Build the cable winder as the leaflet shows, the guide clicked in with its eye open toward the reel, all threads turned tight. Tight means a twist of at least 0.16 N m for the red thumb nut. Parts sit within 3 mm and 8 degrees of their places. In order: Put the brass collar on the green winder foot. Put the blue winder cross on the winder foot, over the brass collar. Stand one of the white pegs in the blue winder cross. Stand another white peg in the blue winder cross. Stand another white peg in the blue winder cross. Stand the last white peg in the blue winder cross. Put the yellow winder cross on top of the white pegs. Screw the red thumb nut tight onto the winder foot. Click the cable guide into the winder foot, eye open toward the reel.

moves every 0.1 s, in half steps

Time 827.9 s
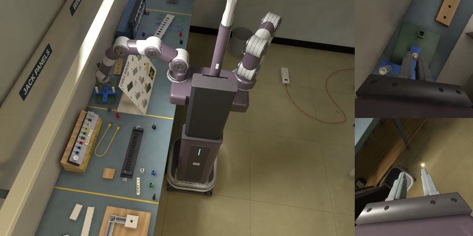C555 R620843588467587538576500566036e636724559 L403870574489587549598500521014e445761542

hold
hold
L503502504
L503508510
L503512508
L501512504
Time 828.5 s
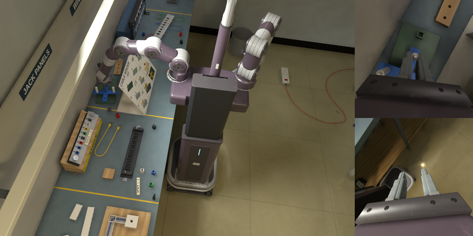C555 R620843588467587538576500566036e636724559 L403872575489587549598500521014e445763543

L500506500500500500500
hold
hold
hold
L502498500500500500514
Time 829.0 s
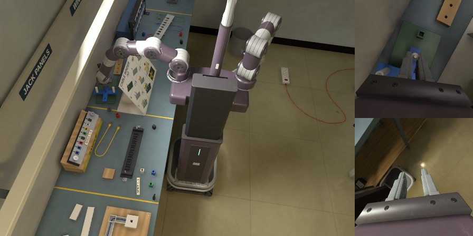C555 R620843588467587538576500566036e636724559 L403873575489587549598500521014e445764543

hold
hold
hold
L504484497
L505462491
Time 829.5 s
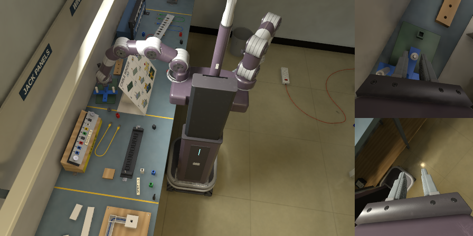C555 R620843588467587538576500566036e636724559 L403871575489587549598500521028e445763543

L509448505500502500500
L515448534502504500500
L519464568504508499500
L520484592506510501500
L522496606506510501503
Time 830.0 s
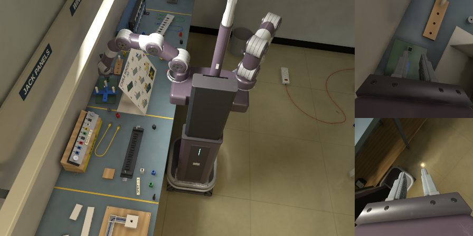C555 R620843588467587538576500566036e636724559 L406863587491586551599500517028e448755549

L524500608506510501500
L524500608506510501500
L524498606504510501500
L522498606502508500500
L522500606502508500500
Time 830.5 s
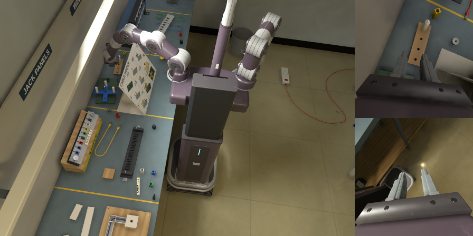C555 R620843588467587538576500566036e636724559 L413863617496584554600500508031e452759566

L522506602500506500500
L521514594498506500500
L518520576496504501500
L513524551492502501500
L506518527
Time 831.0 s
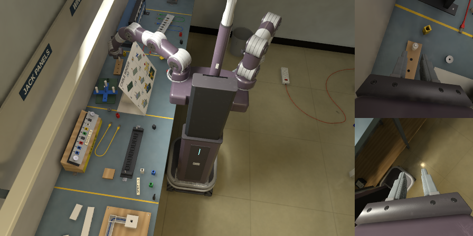C555 R620844588467587537576500566036e636724559 L417869637498587550600500504031e456767580

L501508510
hold
L502496498500500500500
hold
hold
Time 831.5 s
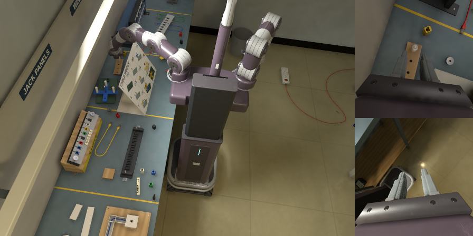C555 R620844588467587538576500566036e636724559 L417869638498587550600500504031e457769581

hold
hold
hold
L501496496
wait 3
L503514508
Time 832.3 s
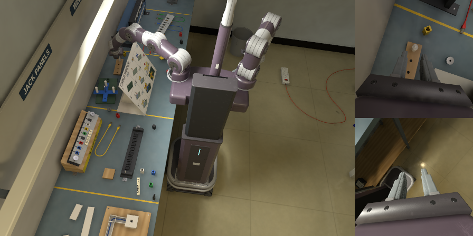C555 R620844588467587538576500566036e636724559 L417869638498587550600500504031e457768581

L502530518
L503536522
L501532520
L500528516
L502524514
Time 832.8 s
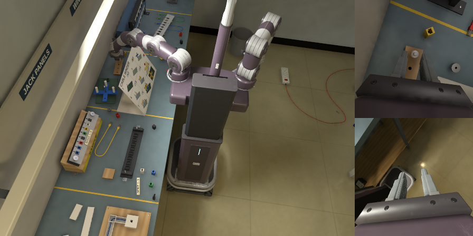C555 R620844588467587538576500566036e636724559 L417878643499587549600499504031e458779583

L501514508
hold
hold
hold
L502496498500500502469
hold
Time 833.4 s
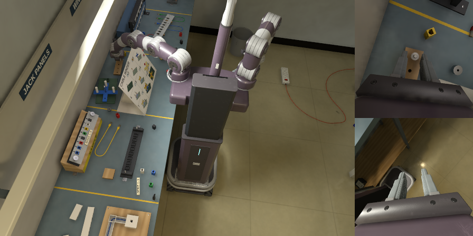C555 R620844588467587538576500566036e636724559 L417880644498587550600500504031e458782583

hold
hold
L502484498
L501458496
L498432486502500500500
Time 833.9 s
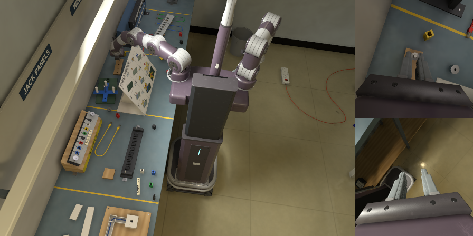C555 R620844588467587537576500566036e636724559 L417875644497587550600501504014e458778584

L498416472504502499500
L498406454506504499500
L496402440506504499500
L494414422506502499500
L492432406504500497500
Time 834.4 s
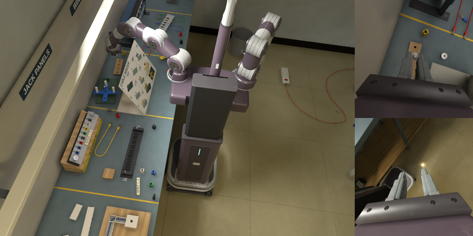C555 R620844588467587537576501566036e636724559 L415853629498584555600501503014e456755575

L490456392502496498500
L487478385500492498500
L486492381498490498500
L488496381498492500500
L488498381498492500500
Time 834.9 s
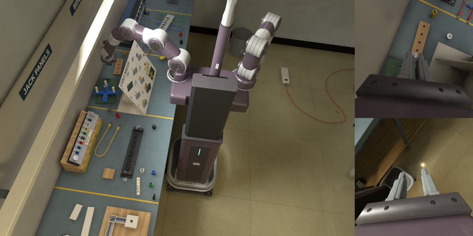C555 R620843588467587538575500566036e636724559 L411848600494584555600500510014e454745558

L488498379498490498500
L486500379498488498500
L486500379498486500500
L486500379498486500500
L486500381498486500500
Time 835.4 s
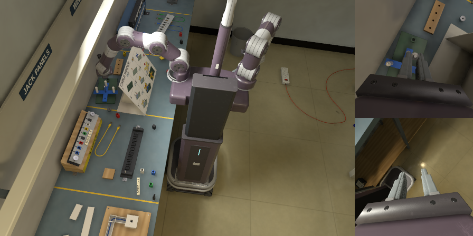C555 R620843588467587538576500566036e636724559 L407848570489584553598500521014e452742539

L487510385498486500500
L487530391496486499500
L492560412496494499500
L497584444494504499500
Re500500498 L498588472492510499500e470572484
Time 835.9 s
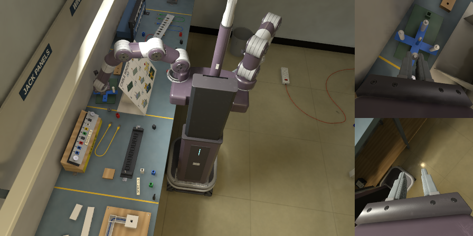C555 R620843588467586538576500566036e636724559 L404862548488586550597499525014e449752524

L501572490494510499500e477558495
L504544497e488538500
L504518501498502502500e498518500
Le500504502
hold
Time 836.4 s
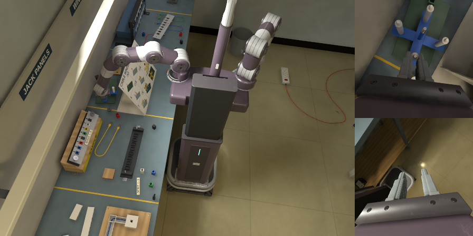C555 R620843588467587538576500566036e636724559 L404870548489587549598500521014e446760524

hold
hold
hold
L502500502
hold
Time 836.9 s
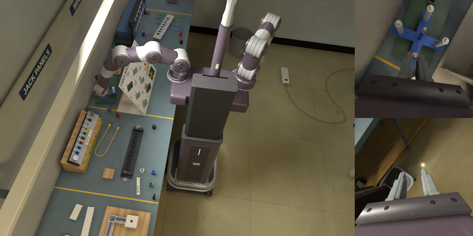C555 R620843588467587538576500566036e635724559 L404870548489587549598500521014e446760524

hold
L502498502
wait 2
L502504500
L502510500
L502512502
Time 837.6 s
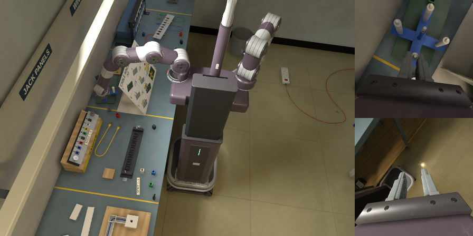C555 R620843588467587538576500566036e635724559 L404872548490587549598500521014e446762524

L500510502
L502506500
L502502500
hold
hold
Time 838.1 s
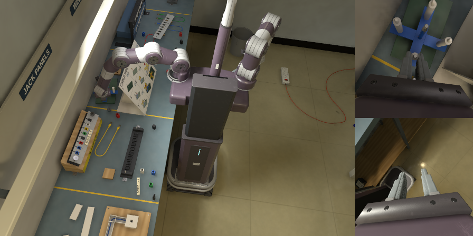C555 R620843588467587538576500566036e635724559 L404873548489587549598500521014e445763524

L502498502500500500514
hold
hold
hold
L502492498
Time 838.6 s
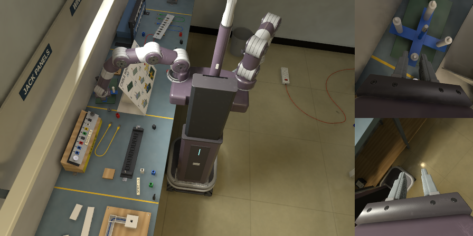C555 R620843588467587538576500566036e635724559 L404873548490587549598500521028e445763524

L503470494
L505444495
L508426515500504500500
L510422541500508500496
L511424567500512500500
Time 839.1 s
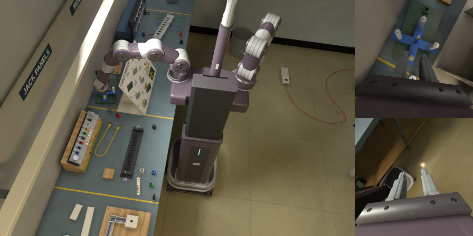C555 R620843588467587538576500566036e635724559 L405862549490587549598500520028e448751526

L514426587502514500500
L519426594502514500500
L525426596502516500500
L531426593502516500500
L534428592504516499500
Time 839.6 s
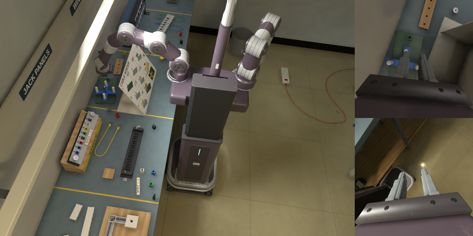C555 R620843588467587538576500566036e635724558 L410841574496586550600501506024e454736541

L536430592504516497500
L540430591502516498508
L544434591502516500500
L550436590502518500521
L555440592502518500500
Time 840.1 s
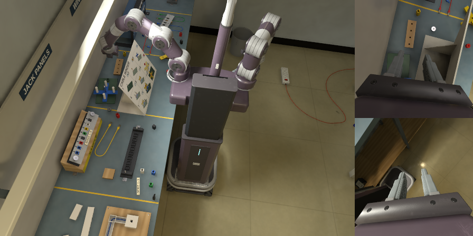C555 R620843588467587538576500566036e635724558 L421825597504586551600500492047e464724553

L559446591502518500500
L563454593502520500500
L569462592502522498500
L575474591502524498500
L578484588502524500503
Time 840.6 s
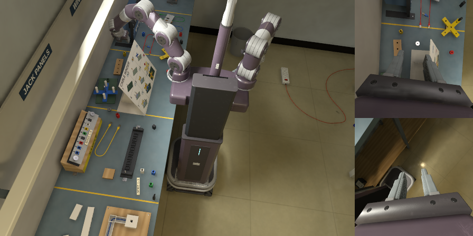C555 R620843588467587538576500566036e635724558 L437814621514586550597500474047e474719564

L582500586500526500500
L585514579500526500500
L586534571500526500500
L587548565500526500500
L584560555500526500500
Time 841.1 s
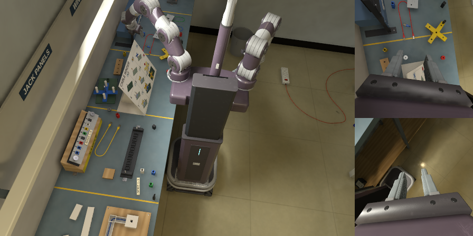C555 R620844588467587538576500566036e635724558 L457818639523586545589500455050e480723578

L581570548500526500500
L576580538502526500500
L573588533502524500500
L568594527502522500500
L563596522502522500500
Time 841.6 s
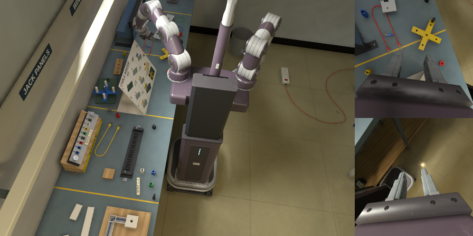C555 R620844588467587538576500566036e635724558 L478841651533586538576499435050e483737592

L561602516502520500500
L554604513504518499500
L550604512504516497500
Re500500498 L545596508504516497500e507584535
L535576505502512498500
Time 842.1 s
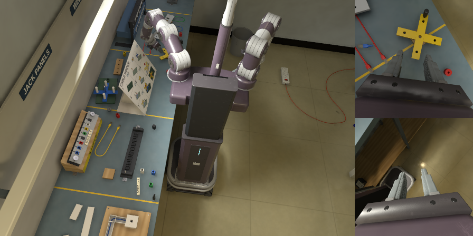C555 R620843588467587538576501566036e635724558 L492867655541585533564499423050e485759603

L525554503502508500500
L512528500
hold
hold
hold
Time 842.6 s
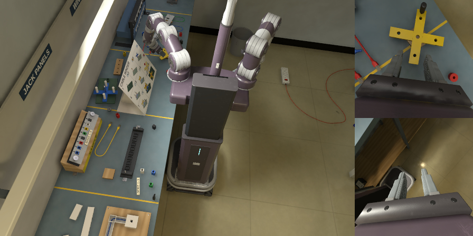C555 R620844588467587538576501566036e635724558 L495874656542585532561499421050e486766605

hold
hold
L499498496
hold
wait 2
L514514502
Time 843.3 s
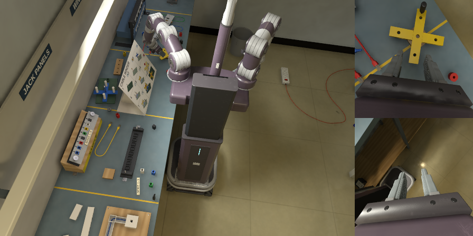C555 R620843588467587538576501566036e635724558 L495874656542585532561500421050e486765605

L525530507
L528538510
L522534511502500500500
L519530510
L515524508
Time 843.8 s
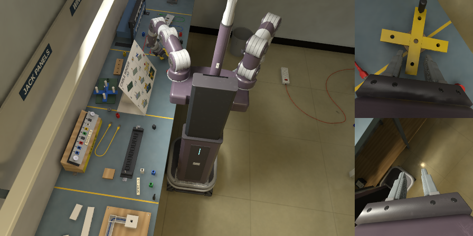C555 R620844588467587537576501566036e635724558 L501883658542585532561499421050e490774607

L509514505
hold
hold
hold
hold
L502498500500500500460
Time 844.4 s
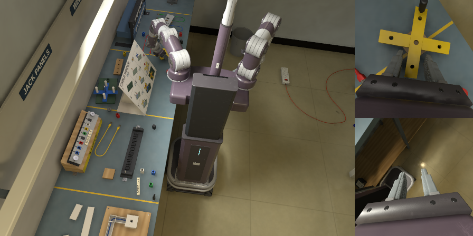C555 R620844588467587538576501566036e635724558 L502885659542585532561500421049e490776607

L502498500500500500460
L502498498500500500464
hold
L500494498
L500474498
L500452498
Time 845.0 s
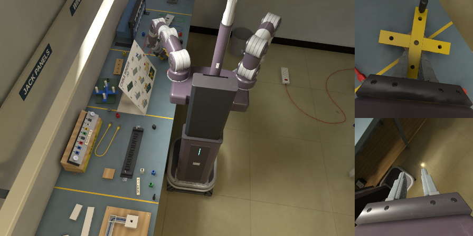C555 R620844588467587537576501566036e635724558 L502884659542585532561500421027e490775607

L501440492502492498500
L502440482503484496500
L500440470503474496500
L499440462502468498500
L498440456500466500500
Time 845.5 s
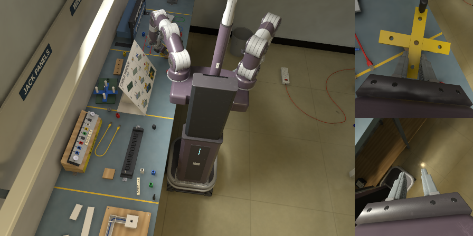C555 R620844588467587537576501566036e635724558 L502870655539583540572500430027e491757603

L498442454498466500500
L498446456498466500500
L499450460498470498500
L498460470500476498500
L497472480500484500500
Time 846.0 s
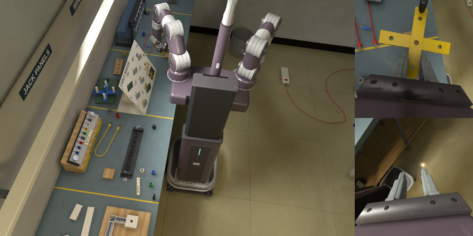C555 R620844588467587537576501566036e635724558 L501855644525584549590500456027e495742594

L498484488500492500500
Re505500507 Le501494494
L502498498
hold
B499500500
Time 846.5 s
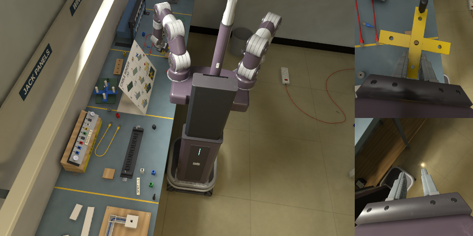C555 R620844588467587537576501566036e636724559 L501854643523584550591499459027e496740593

B491500500
B476500499
B459500499
B449500499
B446500499
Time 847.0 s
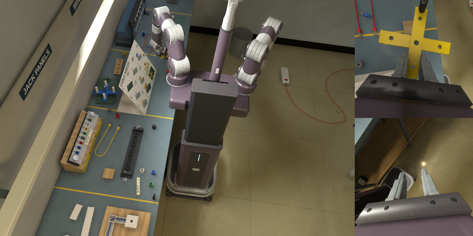C555 R619844574467587537576501565036e634724544 L499854629523584550591500459027e494739578

B451500499
B462500499
B480500500
hold
hold
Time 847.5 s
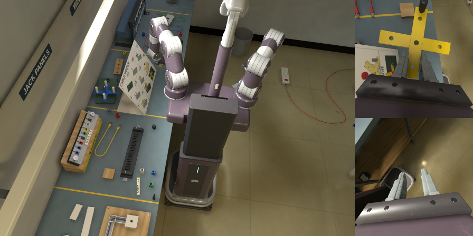C555 R617843556467586538576500565036e633724529 L498853611523583550591500458027e493740563

hold
hold
hold
hold
hold
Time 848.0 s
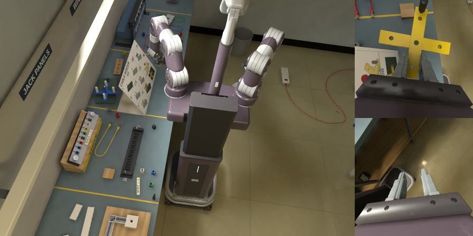C555 R617843558467587538576500565036e633724529 L498854613523584550591500458027e493740563

hold
hold
hold
L485478480500496500500
L469456464500494500500
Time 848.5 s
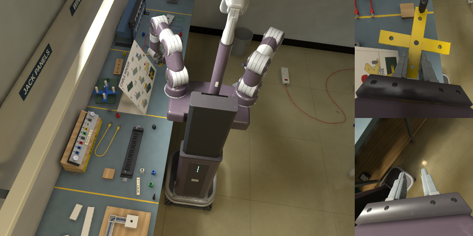C555 R617844558467587538576501565036e633724529 L497853612523584550591500459027e493739562

L454438448502490500500
L445428439502488500500
L440422433500488500500
L440422433500488500500
L440424433500488500500
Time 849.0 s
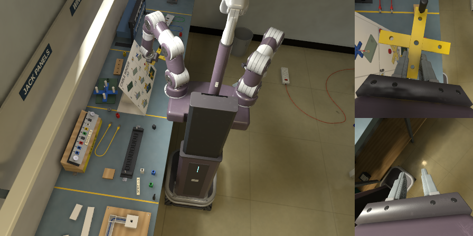C555 R617844558467587538576501565036e633724529 L483835597518583553595500468027e488722546

L438426430500488500500
L434430428500486500500
L430434429500484498500e504460429
L426440429500484498500
L421446428500484500500
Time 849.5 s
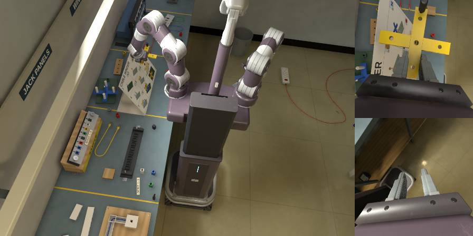C555 R617844558467587538576501565036e633724529 L465817580511582556598499481027e487710527

L415454427500482500500
L411462427500480500500
L407472428500480500500
L406482430500482502500
L402494433498482502500
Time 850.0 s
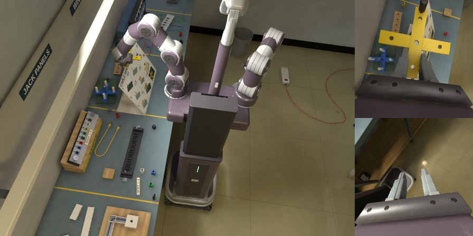C555 R617843558467587538576501565036e633724529 L442809562503582558600499496027e482707516

L400504435498484500500
L401518437500486500500
L401532441500490502500
L408550450498494502500
L418568459
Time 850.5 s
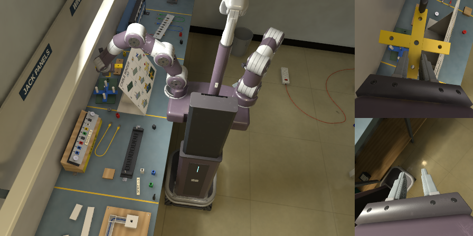C555 R617843558467586538576501565036e633724529 L417815547497582557600499506027e466717510

L433586469498498502500
L450598477496500503500
L474608487496502503500
L495612495496502501500
L516610498496500501500
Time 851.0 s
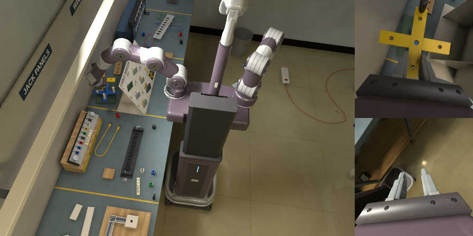C555 R617843558467587538576500565036e633724528 L406841542498583555600499505027e450738508

L528602498496500501500
L530578500496500503500
L524554499
L514526500498500500500
L506508499
